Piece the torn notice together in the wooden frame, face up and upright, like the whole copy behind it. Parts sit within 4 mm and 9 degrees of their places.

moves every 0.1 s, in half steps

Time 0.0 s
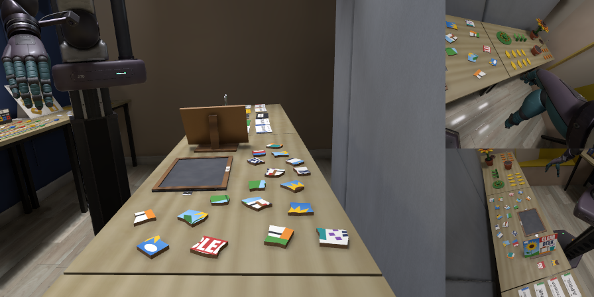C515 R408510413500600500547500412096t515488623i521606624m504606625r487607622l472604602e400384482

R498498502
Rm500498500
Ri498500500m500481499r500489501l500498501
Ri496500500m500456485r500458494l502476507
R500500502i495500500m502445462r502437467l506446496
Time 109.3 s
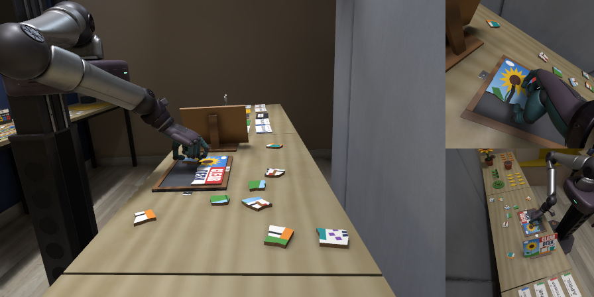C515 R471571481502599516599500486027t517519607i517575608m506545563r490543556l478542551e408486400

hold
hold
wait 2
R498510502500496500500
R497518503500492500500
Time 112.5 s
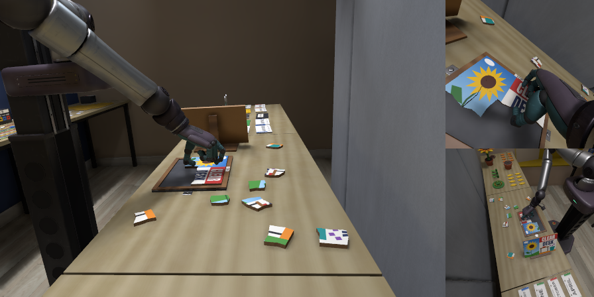C515 R485569462499599512600500505034t515513610i515581611m506543574r490540566l478539560e415465398

R575498371492474498500e538410514
R576496369492474498500e545424520
R577498372490472498500
R577496372490472498500
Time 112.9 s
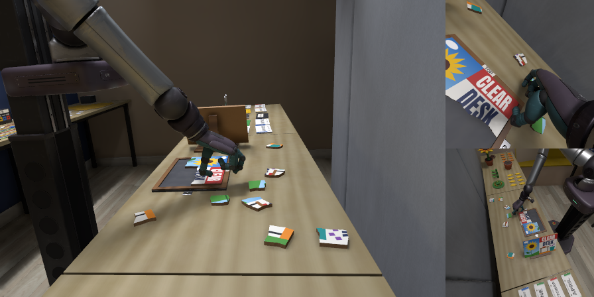C515 R498569439498600507598500521034t515513610i515581611m506543574r490540566l478539560e422451401

R575498373490474498500
R572500377493476496500
R563506389493478496500
R551516409495480497500
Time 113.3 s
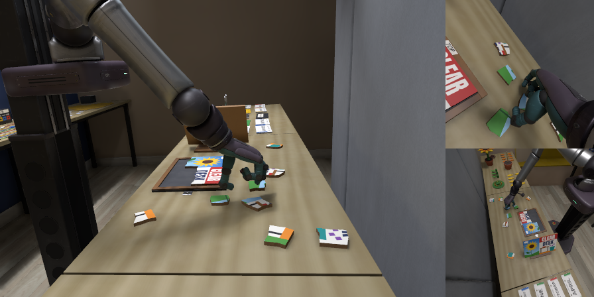C515 R510570418499600502594500535034t515513610i515581611m506543574r490540566l478539560e430449404

R537520434494486499500
R521518462496492499500
R510510482
hold
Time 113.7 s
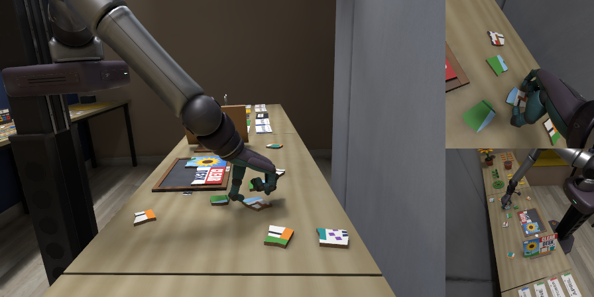C515 R514573411500600500592500539034t515513610i515581611m506543574r490540566l478539560e434454405

hold
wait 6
R499498504
hold
hold
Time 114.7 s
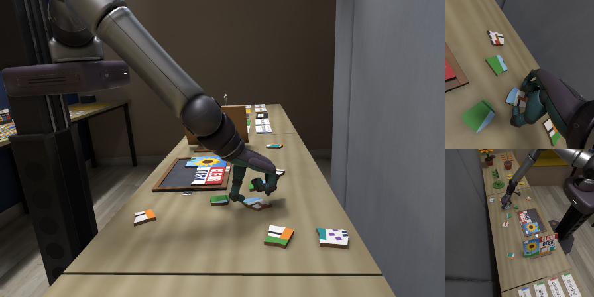C515 R515573411500600500592500539034t515513610i515581611m506543574r490540566l478539560e434454405

hold
R498504502
R497510503
R497516503
R497516503t501505497i501495497
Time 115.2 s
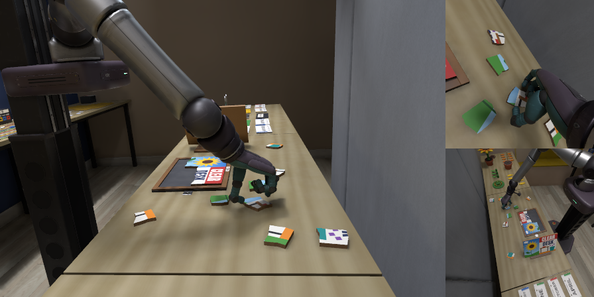C515 R514575412500600500592500539034t515513610i515581611m506543574r490540566l478539560e434455405

R498514502
R498508502i501496497
Rt501503499i501497499
Rt501505500i501495500
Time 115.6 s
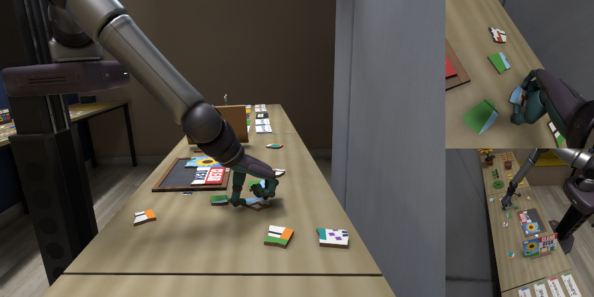C515 R514577412500600500592500539027t516518607i516576608m506543574r490540566l478539560e434457405

Rt501505500
Ri500495500
Rt500500499i500498499
Rt500502498i501496498m500500498r500500498l501500498
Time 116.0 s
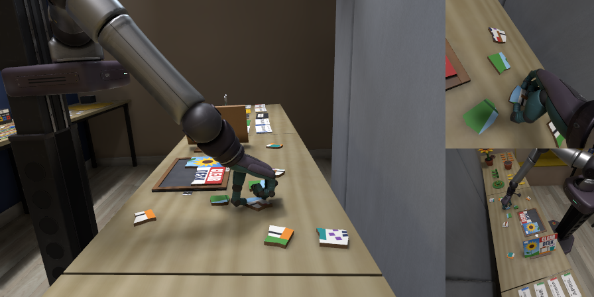C515 R514576412500600500592500539023t517520607i517572608m506543574r490540566l478539560e434457405

R497494503m500500497r500500497
R495480505t500505499i501496499m500500497l501500497
R480466524500506500500t500505499i501494499m500500497r500500497
R459458555500514500500t500506498i501493498m500500497r500500497l501500497
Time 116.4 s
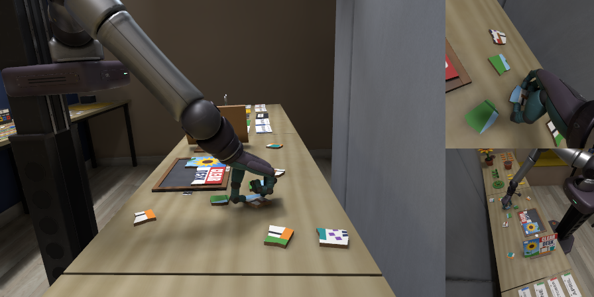C515 R513574413500600500592500539023t517520607i517572608m506543571r490540563l479539557e433455405

R434462588500524500500t500507498i501492498m500500497r500500497
R416474613500530500500
R405484625500532500500t500508498i501491497m500500497r500501497l500501498
R402494630500534500500e426530472
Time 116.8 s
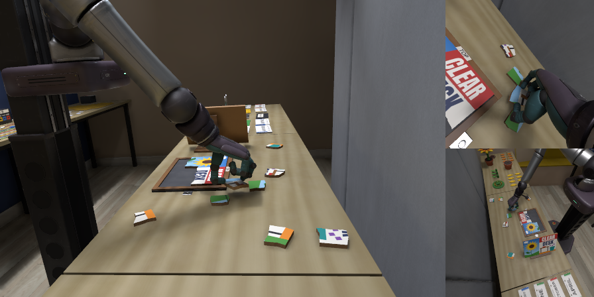C515 R501569429500600500597500523023t517520607i517572608m506543567r490540560l479539554e424448402

R400496632500534500500m500500497r500501497l500501498e428558472
R400498632500536500500
R402498630500534500500m500501498r500501498l500501498
R407498627500534500500e469606491
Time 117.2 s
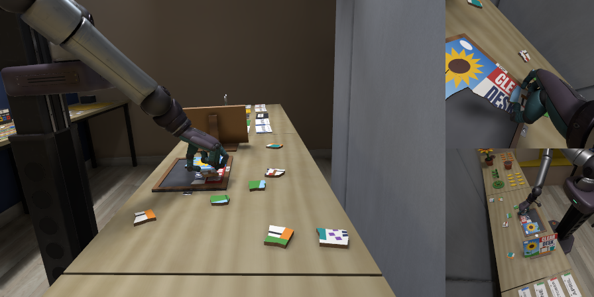C515 R484569452500600500600500503023t517520607i517572608m506544564r490541557l479540552e413460398

R416502613500530500500e483614502
R429508593500526500500m500501499r499501499l500501500e490608506
R449510567498518500500e502586511
R469512540498512500500e506558510
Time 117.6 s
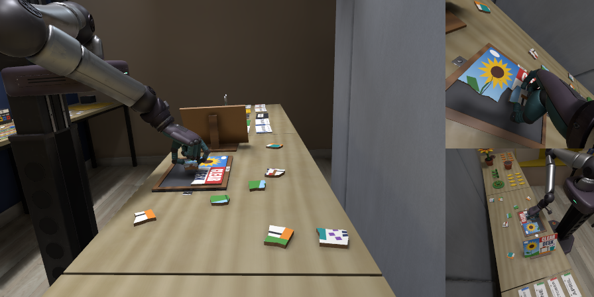C515 R472570468501600501599499488023t517520607i517572608m506545563r490542556l478542551e410478398

R484508519e505530507
R494506507500502502500e500514502
R497502503e500504500
hold
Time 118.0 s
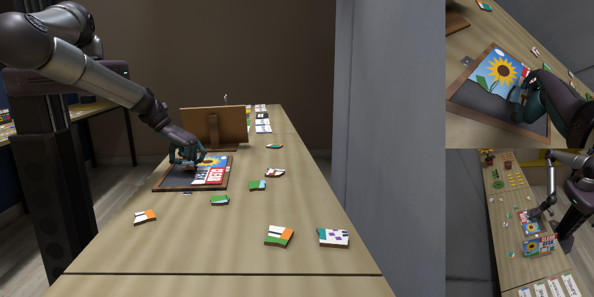C515 R470571471500600500599500484024t517520607i517572608m506545563r489542556l478542551e410482399

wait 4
R500500500
hold
hold
R500510500500502498500
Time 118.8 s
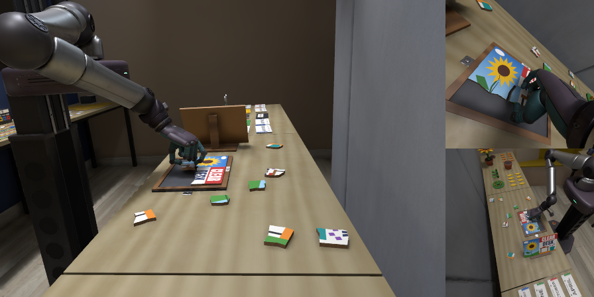C515 R470571471500600500599500485024t517520607i517572608m506545563r489542556l478542551e411482399

R500518500500504498500
R503518505
R508510508
hold
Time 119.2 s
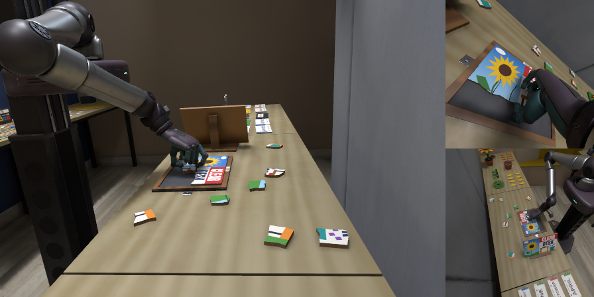C515 R471574472501600500599499483024t517520607i517572608m506545563r489542556l478542551e411485400

R505502505t500506499i501493498r500501500
Rt500502499i500498499r500501500
Rt500499500i500501500r500499500
Rt499497500i500504500r500499500
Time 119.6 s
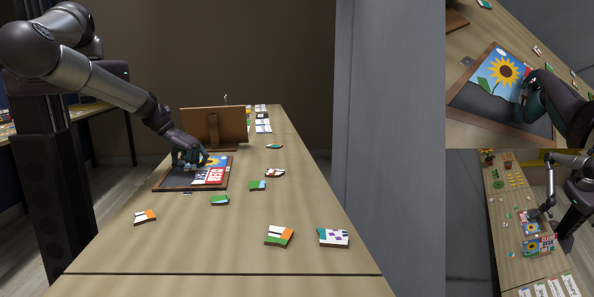C515 R471574472501600500599499483024t517520607i517573608m506545563r490542556l478542551e412485400

hold
Rt500498500m500499504r500499502l500499501
Rm500499506r500499504l500500503
hold
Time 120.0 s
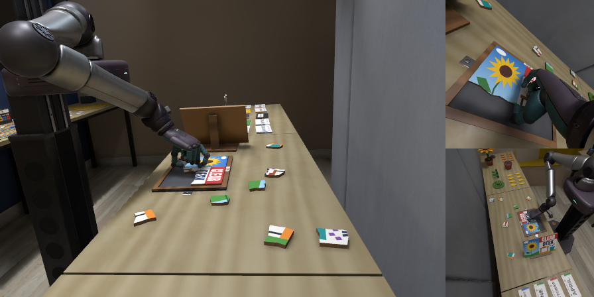C515 R471574472501600500599499483028t517517607i517576608m506544567r490541559l478541553e412485400

Rt500501500r500500503l500500502
hold
hold
R502486500500498500500l501499501
R513474497500490500500t499495503i498505504m500499501r500500501
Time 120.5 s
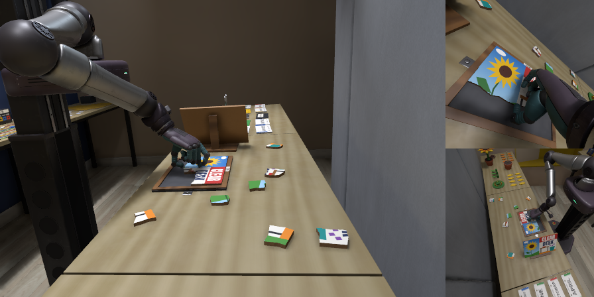C515 R471573472501600500599499483027t516518607i517576608m506544569r490541561l478541555e412485400

R548470488500466500500t498493506i498507507m500499503r500500502l500500502e533416491
R587476478500438502500m500500504r500499503l500500502e562374497
R624484468500412502500m500500504r500499503
R647490463500398500500t500499502r500500502l500500501
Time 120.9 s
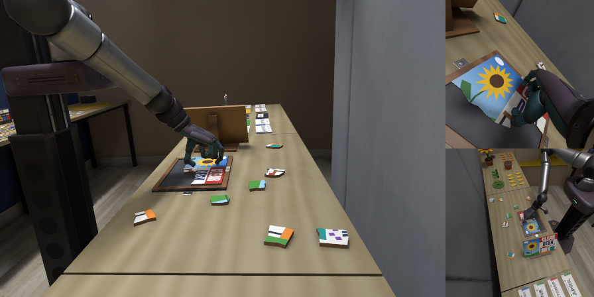C515 R486570468499600499598501520037t515511613i515583615m506543573r490540564l478541557e422467400

R660492461500392498500r500500502l500500501
R664492460502390498500m500500501
R660490461502392498500
R652490461500396498500l501499501
